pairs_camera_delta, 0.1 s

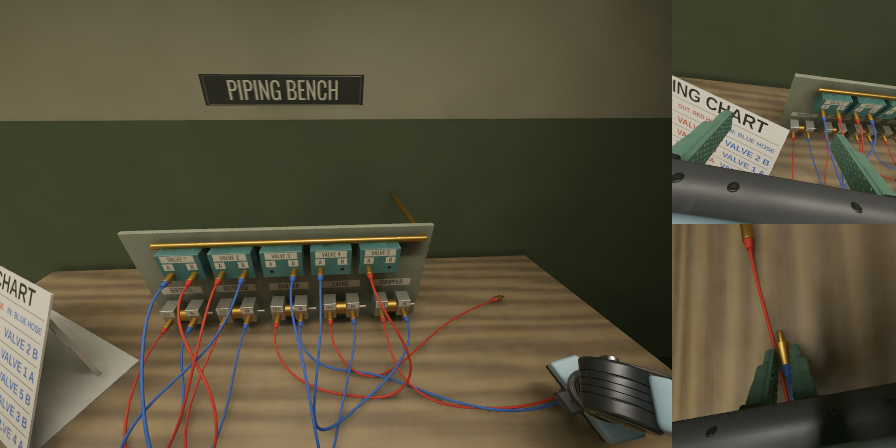R 483 356 457, 44 58 69, 20 68 -70, 14. L -516 39 242, 9 7 99, 99 6 -9, 110. Base. Camera 1405, 0 -87 -49

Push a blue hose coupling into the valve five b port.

R: position x=+0 y=-5 z=-3 rotation rx=+0.0 ry=+0.0 rz=+0.0 grip=-14 | base forward=+0 left=+0 turn_left=+0.0
